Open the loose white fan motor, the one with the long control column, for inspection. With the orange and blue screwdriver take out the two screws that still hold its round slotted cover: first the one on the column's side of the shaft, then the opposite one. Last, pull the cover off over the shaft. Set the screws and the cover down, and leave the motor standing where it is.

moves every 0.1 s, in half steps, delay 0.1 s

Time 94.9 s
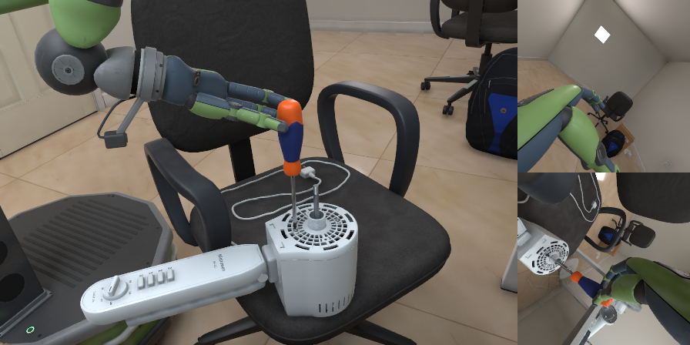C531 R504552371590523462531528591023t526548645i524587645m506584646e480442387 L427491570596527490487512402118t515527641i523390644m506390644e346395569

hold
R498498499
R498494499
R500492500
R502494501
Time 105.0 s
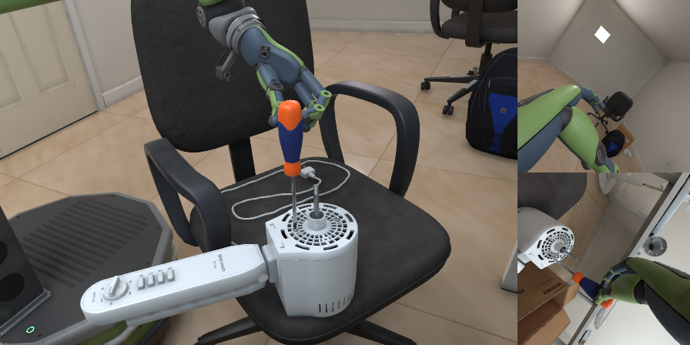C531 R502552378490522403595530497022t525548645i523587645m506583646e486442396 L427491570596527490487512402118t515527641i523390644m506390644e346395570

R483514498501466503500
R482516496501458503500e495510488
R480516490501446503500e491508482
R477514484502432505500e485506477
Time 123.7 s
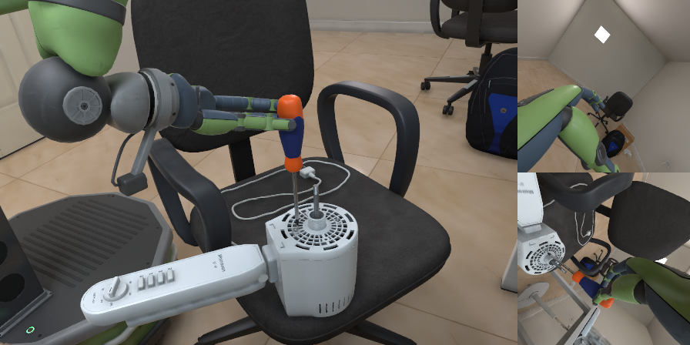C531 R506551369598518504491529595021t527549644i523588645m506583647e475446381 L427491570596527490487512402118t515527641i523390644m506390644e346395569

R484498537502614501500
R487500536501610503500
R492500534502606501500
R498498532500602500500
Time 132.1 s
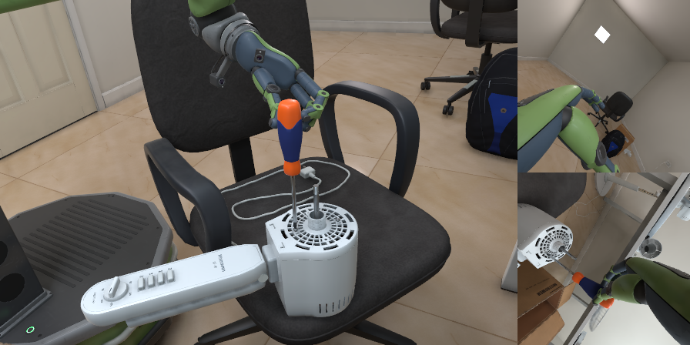C531 R502552378495519402596527500021t526549644i523588645m506583646e482448389 L427491570596527490487512402118t515527641i523390644m506390644e346395570

R495508506
R494510508
R494512508
hold
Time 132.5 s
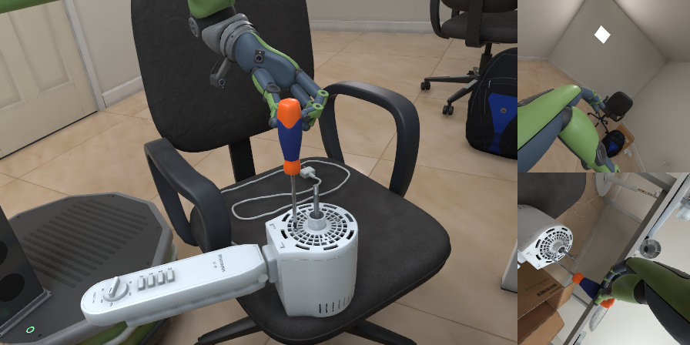C531 R502553379495519402596527500021t525549645i523587645m505583646e483449389 L427491570596527490487512402118t515527641i523390644m506390644e346395570

hold
R496510500
hold
hold
R490510497503490504500
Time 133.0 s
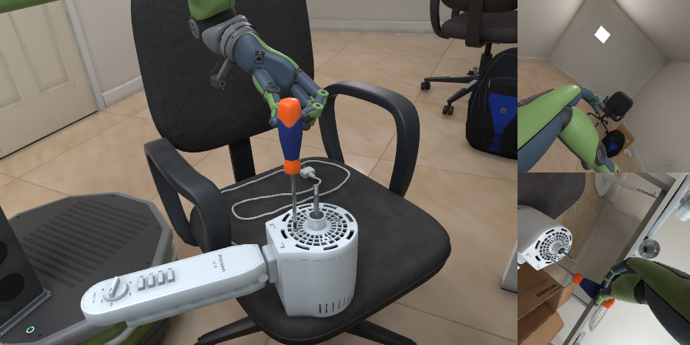C531 R502553379495518402597526500021t524549645i522587645m505583646e483450390 L427492570596527490487512402118t515527641i523390644m506390644e346395570

R487510496503478504500e495498493
R481512493502466505500e492496489
R480514490502458505500e492496489
R478514485502446505500e487494485
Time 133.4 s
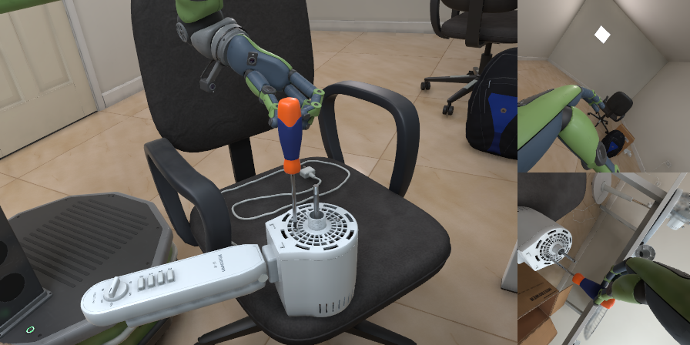C531 R502553379504518402596525509021t524549645i522587645m505583646e483449389 L427492570596527490487512402118t515527641i523390644m506390644e346395570

R477514480502434505500e486488482
R475514474502424505500e484486479
R476512473501420507500e483488480
R479512470501418507500e478490476
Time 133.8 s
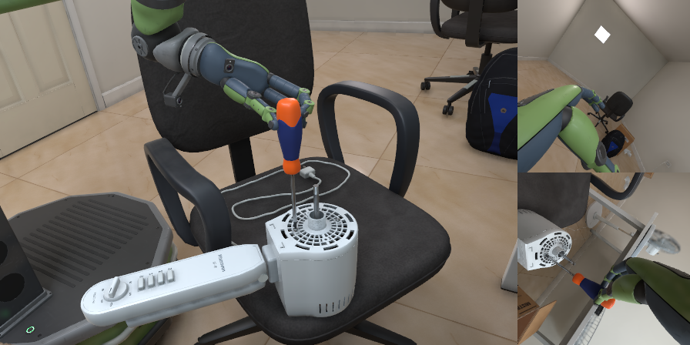C531 R501553376540517410587525543021t524549645i522587645m505583646e480448387 L427491570596527490487512402118t515527641i523390644m506390644e346395569

R482512469499416506500
R487512467499416506500
R490512466498416508500
R493512468498416508500
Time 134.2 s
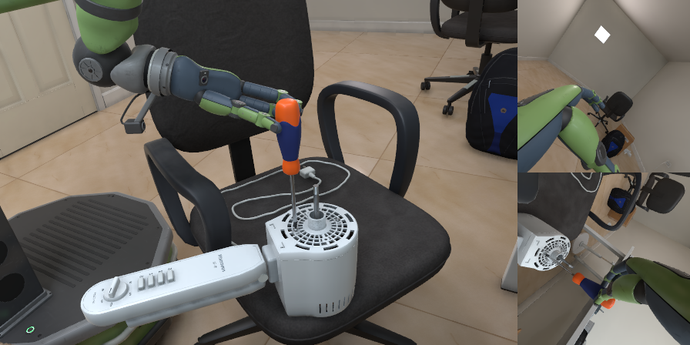C531 R501553373575517436560525576021t524549644i522587645m505583647e477446383 L427491570596527490487512402118t515527641i523390644m506390644e346395570

R496512467496416507500
R500514469496416507500
R504514469496416505500
R508514470496416505500
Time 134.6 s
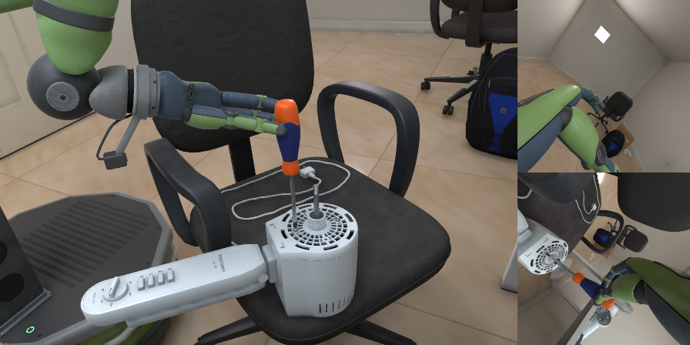C531 R503553371593517469526526593021t524549644i522588645m505583647e476447381 L427491570596527490487512402118t515527641i523390644m506390644e346395570

R511514472496416505500
R516514477496416505500e492542489
R517514479494420504500e485538481
R512514484494442504500
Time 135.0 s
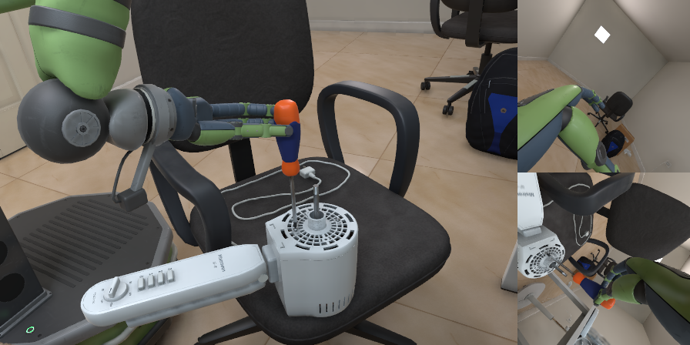C531 R505553369598517512484525595021t524549644i521587645m505583647e475453380 L427491570596527490487512402118t515527641i523390644m506390644e346395570

hold
hold
hold
hold
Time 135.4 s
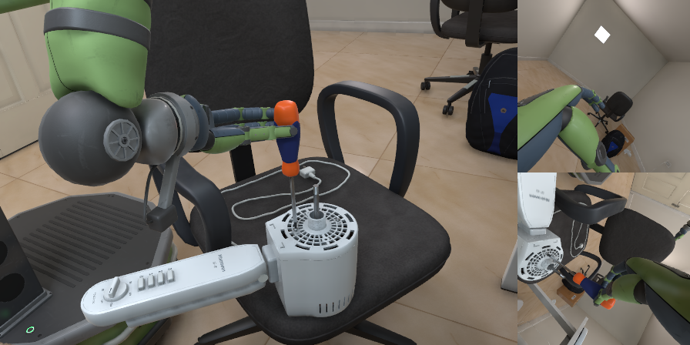C531 R507553368592518536461525588021t524549644i521588645m504583647e473456378 L427491570596527490487512402118t515527641i523390644m506390644e346395570

hold
R498510504495502502500
R497504505495506502500
R498500508495510502500
R498496508494512499500
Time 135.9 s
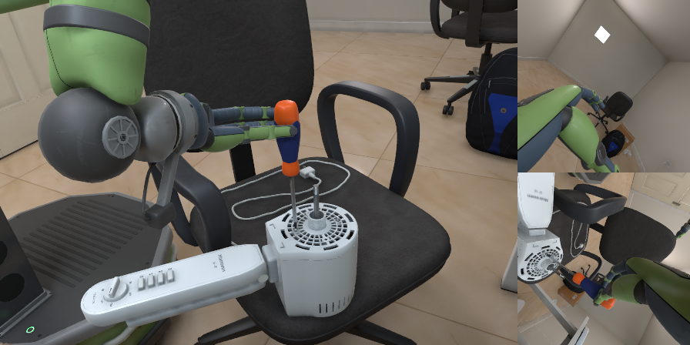C531 R507553368592519534462525589021t524549644i522588645m505583647e473455378 L427491570596527490487512402118t515527641i523390644m506390644e346395570

R499490506496510500500
R497484505496510498500
R491482509498530499500
R486484515498558499500
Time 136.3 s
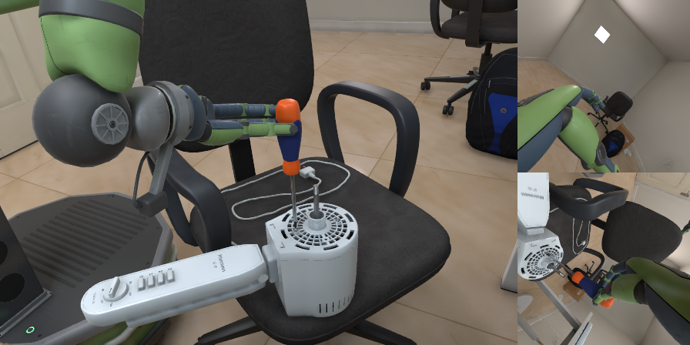C531 R507552369594519527468527591021t526549644i523588645m506583646e474451379 L428491569596527490487512402118t515527641i523390644m506390644e346395569

R480490523500586500500
R479494530500604500500
R480498532500610500500
R483500534500610500500
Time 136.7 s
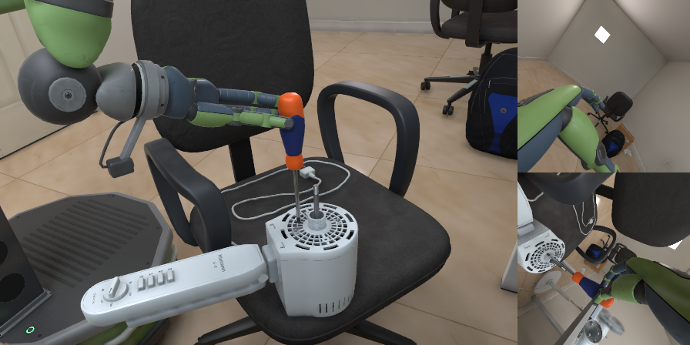C531 R505550370597518483512527596021t526549644i523588645m506583646e474443380 L427491570596527490487512402118t515527641i523390644m506390644e346395570

R490500535499608502500
R492500534501604503500
R497498534502600501500
R500498531502598501500e525512526
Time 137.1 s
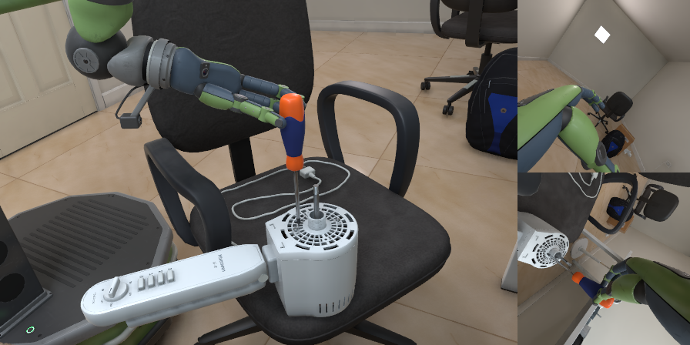C531 R503550373571519432563527573021t526549644i523588645m506583646e475440382 L428491570596527490487512402118t515527641i523390644m506390644e346395570

R506498529500596500500e525518526
R511500528500596500500e525524526
R516502526500596500500e525528526
R515504523500586500500e520532519
